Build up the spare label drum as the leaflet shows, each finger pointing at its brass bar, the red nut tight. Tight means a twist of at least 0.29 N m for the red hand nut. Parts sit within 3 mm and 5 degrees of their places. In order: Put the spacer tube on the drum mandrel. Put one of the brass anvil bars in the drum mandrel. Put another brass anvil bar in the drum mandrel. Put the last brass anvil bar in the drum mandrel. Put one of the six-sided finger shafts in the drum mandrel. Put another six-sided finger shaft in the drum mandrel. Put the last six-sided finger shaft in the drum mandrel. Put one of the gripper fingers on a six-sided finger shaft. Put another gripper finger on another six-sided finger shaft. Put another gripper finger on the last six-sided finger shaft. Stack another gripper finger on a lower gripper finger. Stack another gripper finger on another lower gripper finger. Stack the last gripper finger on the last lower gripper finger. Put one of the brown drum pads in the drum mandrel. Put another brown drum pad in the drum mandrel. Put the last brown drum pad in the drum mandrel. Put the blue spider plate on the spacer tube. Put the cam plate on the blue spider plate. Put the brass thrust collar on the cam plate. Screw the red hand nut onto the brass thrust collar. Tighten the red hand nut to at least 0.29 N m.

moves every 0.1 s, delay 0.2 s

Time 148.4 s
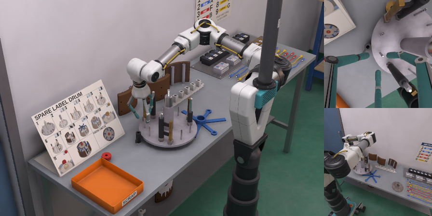C535 R482840706509598517599493488048t500470700i526515700m474516699e552747741

R494528501e493513491
R499515500e498508498
hold
hold
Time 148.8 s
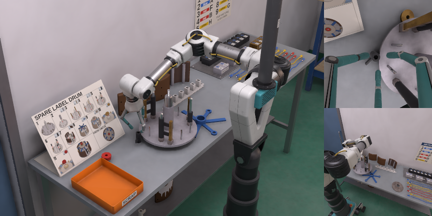C535 R476856708509597524599490503048t500470700i526515700m474516699e545756734

R500499499
hold
R500500499t500503500i497498500m502498500
R500504500500499500500t500506500i495497500m504497500
R500510501500498501500i495497500m504497500
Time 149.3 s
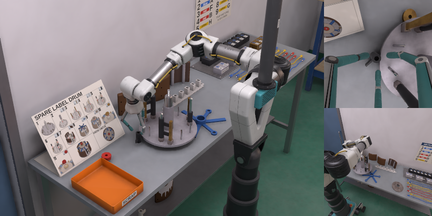C535 R476857709508597524600491503048t500470700i526515700m474516699e545756734

R500515501t500505500i495497500m504498500
R500517500t500505500i495497500m504498500
R500517499t500505500i495497500m504498500
R500514498t500505500i495497500m504498500
